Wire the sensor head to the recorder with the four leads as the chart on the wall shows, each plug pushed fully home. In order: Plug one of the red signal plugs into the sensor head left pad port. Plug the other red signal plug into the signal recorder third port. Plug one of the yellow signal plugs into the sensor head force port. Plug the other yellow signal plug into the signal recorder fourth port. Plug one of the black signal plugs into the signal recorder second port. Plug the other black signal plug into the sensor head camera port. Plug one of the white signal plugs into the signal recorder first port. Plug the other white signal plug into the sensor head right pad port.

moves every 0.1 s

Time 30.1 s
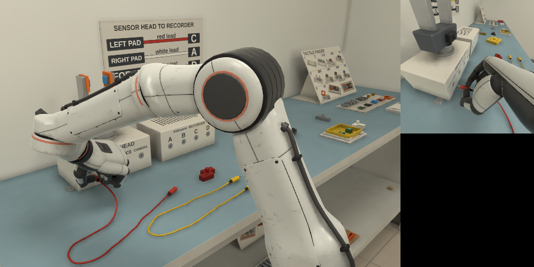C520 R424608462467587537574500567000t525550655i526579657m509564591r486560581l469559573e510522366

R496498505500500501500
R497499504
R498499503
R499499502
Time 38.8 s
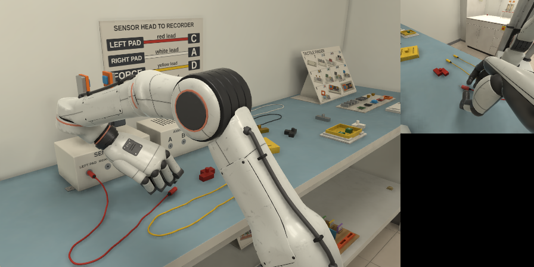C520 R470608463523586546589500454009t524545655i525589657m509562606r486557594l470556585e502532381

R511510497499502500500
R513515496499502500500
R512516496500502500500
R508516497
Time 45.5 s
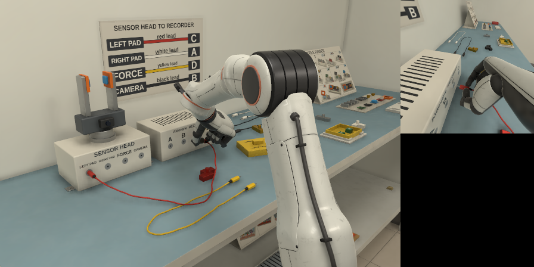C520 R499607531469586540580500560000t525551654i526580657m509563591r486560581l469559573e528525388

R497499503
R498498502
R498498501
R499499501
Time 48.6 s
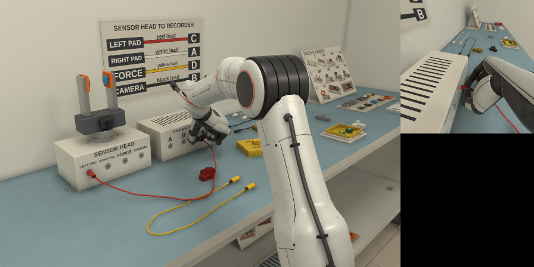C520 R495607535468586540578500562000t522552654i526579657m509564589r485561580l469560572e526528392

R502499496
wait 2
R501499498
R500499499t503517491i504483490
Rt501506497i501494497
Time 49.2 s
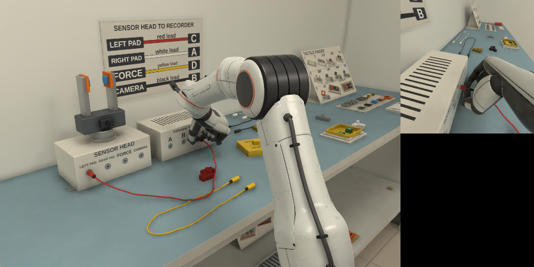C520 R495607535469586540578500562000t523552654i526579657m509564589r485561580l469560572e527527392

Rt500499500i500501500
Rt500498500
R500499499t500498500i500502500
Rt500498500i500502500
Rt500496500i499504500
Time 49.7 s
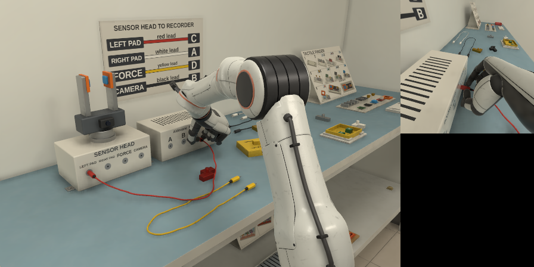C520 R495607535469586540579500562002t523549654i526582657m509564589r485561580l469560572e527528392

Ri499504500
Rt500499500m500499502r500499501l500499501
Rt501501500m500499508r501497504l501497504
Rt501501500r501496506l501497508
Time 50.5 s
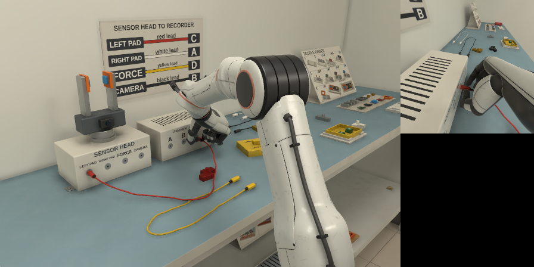C520 R495607535469586540579500562005t524548654i525586657m509561603r486557589l470556580e527528392

Rm500500503r500500503l500500504
Rr500500503l500500502
Rm500501501r500500503l500500503
R500498498l501500502
hold
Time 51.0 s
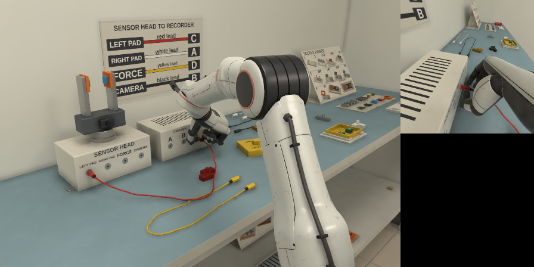C520 R495607535469586540579500562005t524547654i525586657m509561605r486557593l469556583e527527392

Rl501499501
hold
hold
R505492494
R510484488
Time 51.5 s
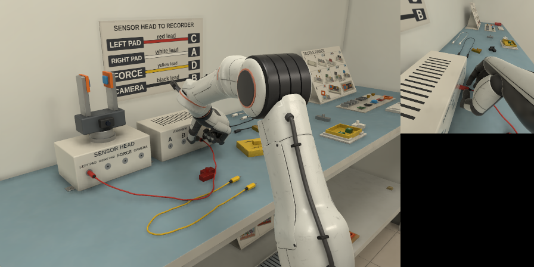C520 R496605534469586540579500562005t524547654i525586657m509562605r486557594l470555585e527527391

R515478481
R517477476500501500500t501497500i500502499
R518479471499505500500t500494500i499506499
R517483467499511500500
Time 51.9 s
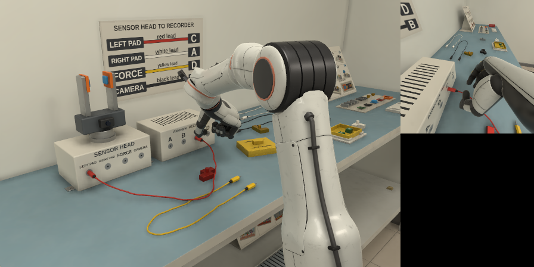C520 R503597524470586541581500559009t524545654i525588656m509562605r486557594l470555585e532521380

R515489465499515499500
R513493464499516499500i500501500
R512496465499517499500
R512499465499518500500
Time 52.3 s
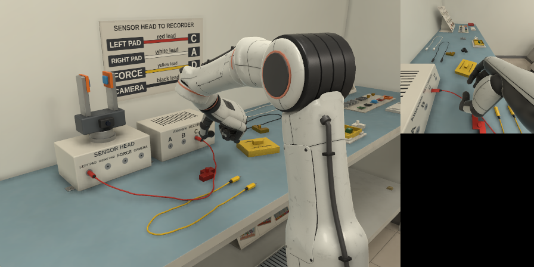C520 R511593508482586548594500535014t524541654i525592656m509562605r486557594l470555585e533518370

R511500465499517500500
R511500465499517499500
R511501464499517499500
R511503465499517499500
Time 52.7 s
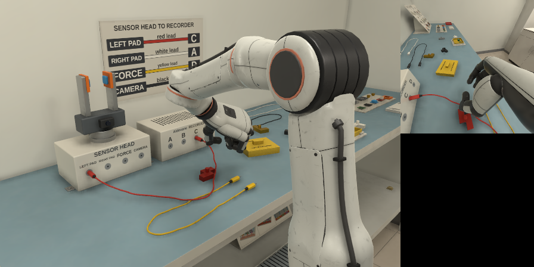C520 R517593492494585552599500511014t524541654i525592656m509562605r486557594l470555585e535516363

R511505466498518500500
R510508466498518500500
R510513467499518499500
R510518469499517499500
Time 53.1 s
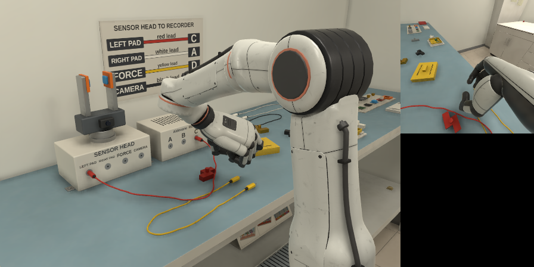C520 R522598478508586551599500484014t524541654i525592656m509562605r486557594l470555585e535516361

R508521475499513500500
R507522481499509500500
R505519485
R503514490499502500500
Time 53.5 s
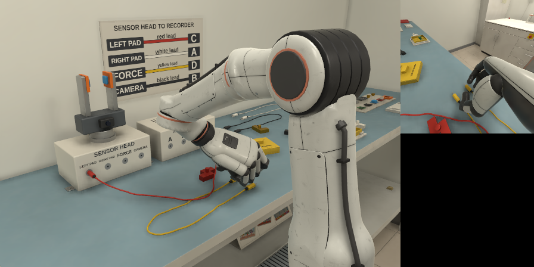C520 R525606470514586550596500473014t524541654i525592656m509562605r486557594l470555585e534516362

R502507495
R501502498
hold
hold
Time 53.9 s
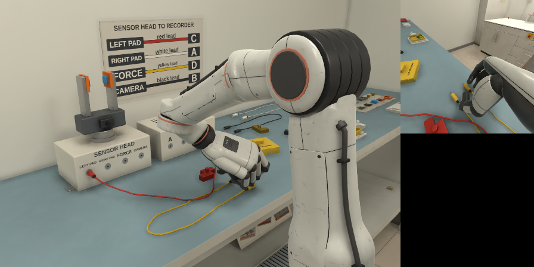C520 R525608469514586549596500473014t524541654i525592656m509562605r486557594l470555585e534516362

hold
hold
R500500500
hold
R500500500
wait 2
R506505499
R511511498500501500500
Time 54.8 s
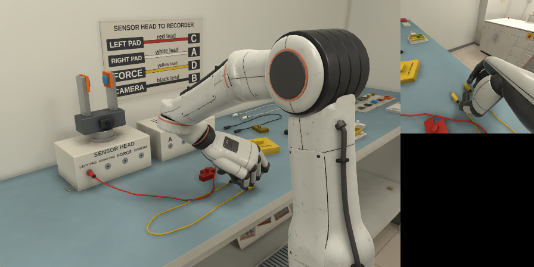C520 R526609469514586549596500473014t524541654i525592656m509562605r486557594l470555585e534516362

R512515498500502500500
R510516498500502500500
R508516498
R504514498
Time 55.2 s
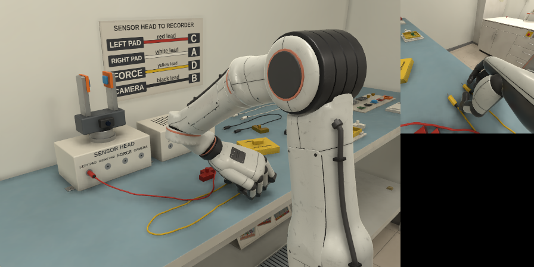C520 R531616469515586549596500471014t524541654i525592656m509562605r486557594l470555585e534516364

R502511498
R500508499
R500504499
Rt500500501
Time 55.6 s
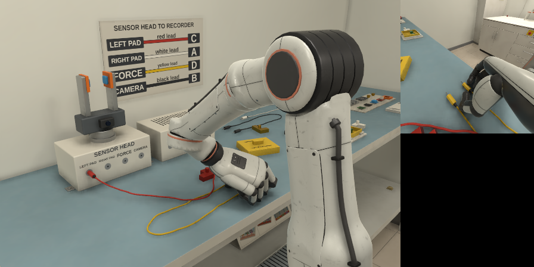C520 R531619468515586549596500471014t524542654i525592656m509562605r486557594l470555585e533516364

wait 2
R501502500
R501500500t500502501i500498501
Rt500504501i500496501
Ri500495500
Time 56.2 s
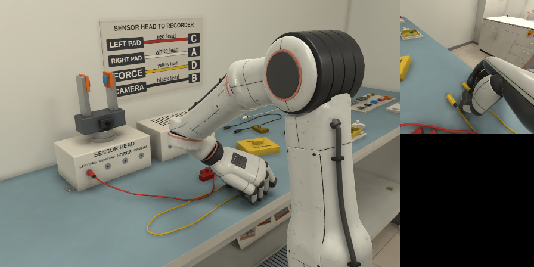C520 R531618468515586549596500471011t525544655i525590657m509562605r486557594l470555585e533516364

Rt500504500i500495500
Ri501495500
Ri501495500
Rt499503500i500495500
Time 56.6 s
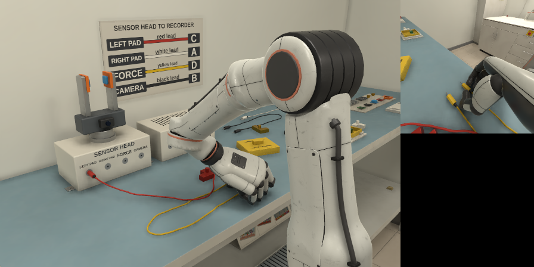C520 R531619468515586549596500471006t525546655i526585657m509562605r486557594l470555585e533516364

Rt499503500i500495500
Rt499504500i500495500
Rt499504500i500499500
Rt500501499i501498499r500500499l500500499
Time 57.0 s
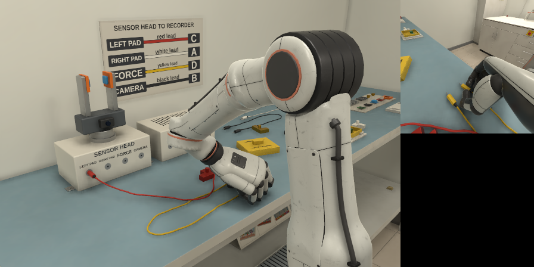C520 R531618469515586549596500471003t525548655i526582657m509562605r486557594l470555585e533516364

Rt500504498i501495497m500500497r500500496l500501497
Rt500507496i501492495m500499495l501500496
Ri501493496r500500496l501501496
Rt500506498i501495498m500500495r500500496l501501496
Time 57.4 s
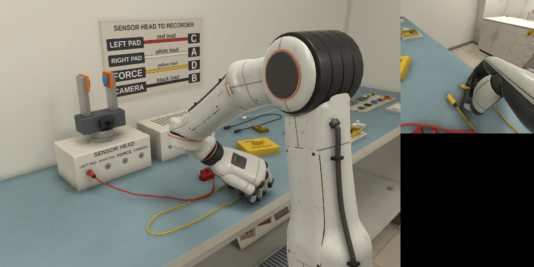C520 R531619468515586548596500471000t524550653i526579655m509561601r486557590l470556580e533516364

Rt500503500i500497500m500500495r500500496
Rt501502500i500498500r500500496l500501497
Rt501503499m500500496r499501496l500501497
Rt501504498i501496498m500500496r499501496l500501497
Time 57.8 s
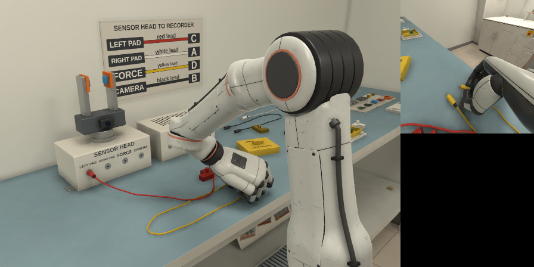C520 R531619468515586548596500471000t525550654i526579656m509561595r486557585l470558576e533516364

Rt501505498m500500496r500501496l500501497
Rt501506498i501495497m500501496r500501497l500501497
R500499500t500502500i500498499r500501497
R498492500m500502498r499502499
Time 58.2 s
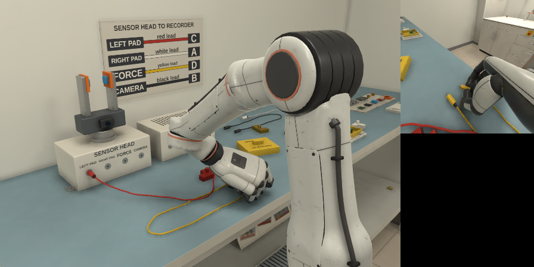C520 R531618468515586548596500471000t524550654i526579656m509562590r486558581l469559573e533516364

R495483500m500501500r499502499
R491474500t501504499i501496499r499502500l500500501
R487469501500498500500
R479467502500492500500t501505498
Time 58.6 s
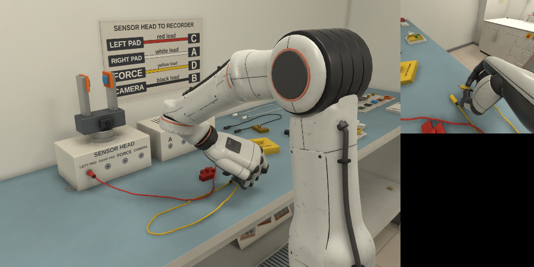C520 R526607469513586549596500474000t524550654i526579657m509563590r485560581l469559574e534516361

R471469502500487500500t501505498i500495498r500501499l501500499
R463476502500484500500i500496498m500501499
R457485502500482500500i501495497
R455493502500481500500t501506498i501494497r500501499
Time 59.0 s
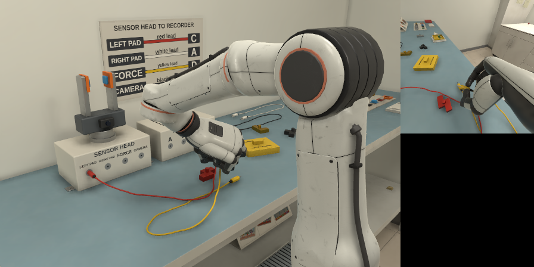C520 R508597470502587550600499498000t525550654i526579657m509564590r486561580l469559573e536515357

R454498503501481501500
R454500503501481501500t501507497i501493496
R453501503500481501500t502508497
R454500503500481501500i502492496
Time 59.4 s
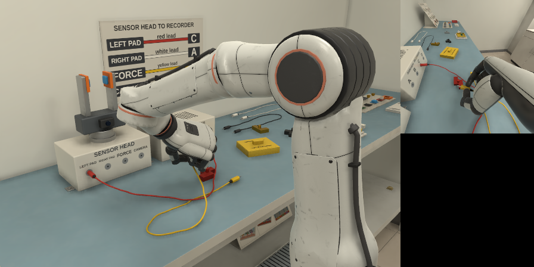C520 R489597471490586549597499522000t524551654i526578657m509564589r486561580l469559573e534515357

R454500503500481501500t502508497
R453500503500481501500
R455501504500481502500
R456503506500481502500
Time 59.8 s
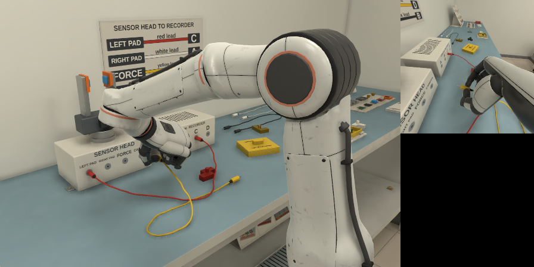C520 R466598472475587543586499551000t525551654i527578657m509564589r486561580l469559573e531516358

R460506507500483501500
R466510509500487501500
R472513511500490502500
R480514512500494502500
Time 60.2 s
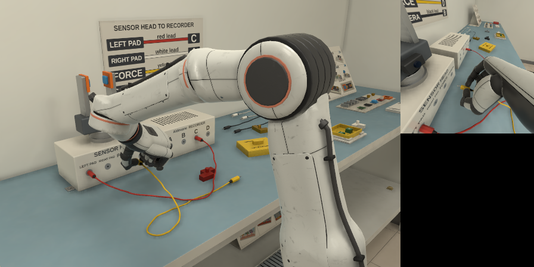C520 R451603476468587538576500565000t525551654i527578657m509564589r486561580l469559573e525517363

R488513511501497501500
R492512508
R495508506
R498504503t502507498i501493497m500500499
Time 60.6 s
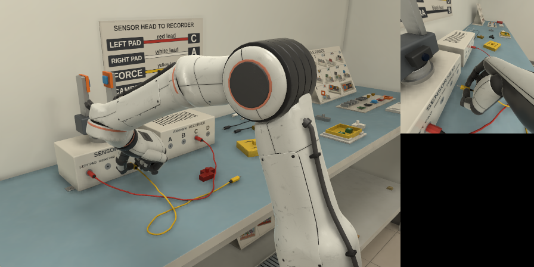C520 R447607480467586538575500566000t525551654i527578657m509564589r486561580l469559573e521519367

Rt502504499i500495498
Ri500496498m500499500
Rt501503499m500499502r500500501l500500501
hold
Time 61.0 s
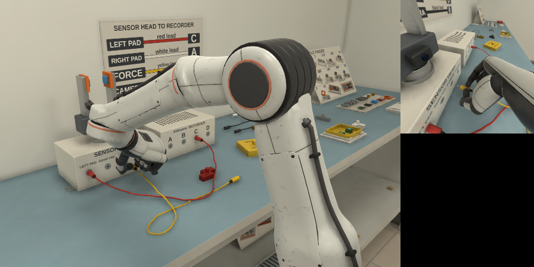C520 R447607480467586538575500566000t526550655i526578657m509563590r486561580l469559573e521519367

Rr500499501l501500501
hold
hold
R499499504499499499500
R498500507498498499500
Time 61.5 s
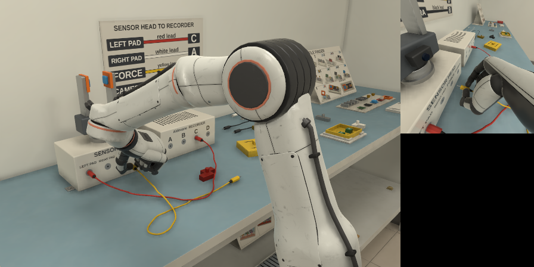C520 R447607480467587537574500567000t526550655i526578657m509563591r486560581l469559574e520520367

R497500508498498499500
R497499507499499499500
R497499505
R497499503
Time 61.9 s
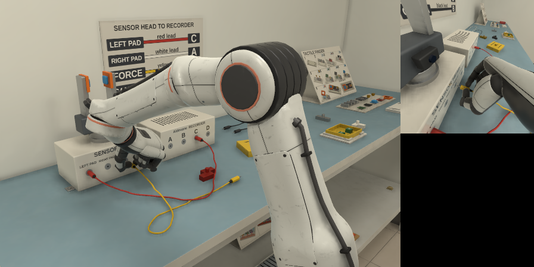C520 R445608483468588535573500568000t526550655i526578657m509563591r486560581l469559574e518521370

R498499503
R498499502
R499499501
R499499501t501505498
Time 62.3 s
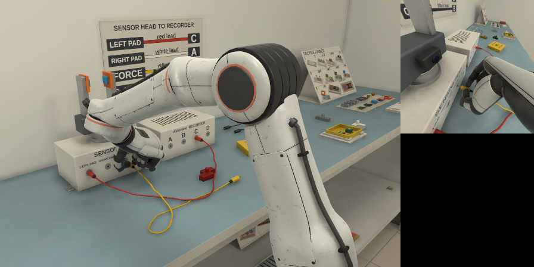C520 R444608484468588535573500568000t525550655i526578657m509563591r486560581l469559574e517521371

R499499501t501506497i501495497m500501499r499501499l500500499
Rt501507497i501494497
Rt501508496i501493496r500501498
Ri501492496
